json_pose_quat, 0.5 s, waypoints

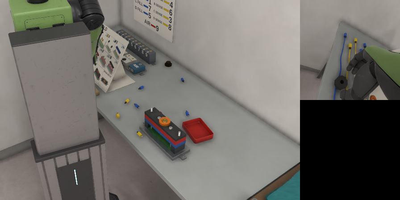R 645 -184 52, -1 0 -100, 100 -8 -1, 47, tips 15 15 124, 23 78 126, 6 78 126, -10 40 66. Base. Camera -1111 125 1085, 72 -34 -60, -41 -91 2
{"arm": {"position": [0.645, -0.184, 0.052], "rotation": [0.005, -0.733, -0.680, 0.001], "gripper": 0.047, "thumb": [0.015, 0.015, 0.124], "index": [0.023, 0.078, 0.126], "middle": [0.006, 0.078, 0.126], "ring": [-0.010, 0.040, 0.066]}, "base": [0.000, 0.000, 0.000]}

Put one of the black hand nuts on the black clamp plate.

{"arm": {"position": [0.649, -0.182, 0.017], "rotation": [0.005, -0.731, -0.683, 0.002], "thumb": [0.015, 0.016, 0.124]}}
